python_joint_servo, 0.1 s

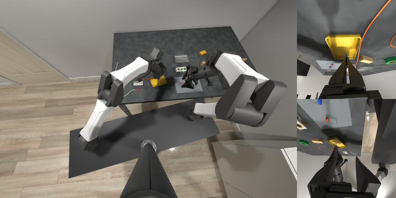R joints -29 -17 133 66 44 -94, 264 -309 935, 33 64 -69, -89 45 -1, 56. L joints 52 61 46 41 73 -23, 394 -192 842, 6 -57 -82, 99 16 -4, 4. Camera 8 -14 1480, 35 -9 -93, -25 -97 0
right.servo_j([-0.513, -0.299, 2.323, 1.160, 0.769, -1.640])
right.gripper.move(0.056)
left.servo_j([0.916, 1.071, 0.807, 0.721, 1.268, -0.393])
left.gripper.move(0.004)

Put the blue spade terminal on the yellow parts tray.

left.servo_j([0.923, 1.081, 0.827, 0.692, 1.276, -0.387])
left.gripper.move(0.000)
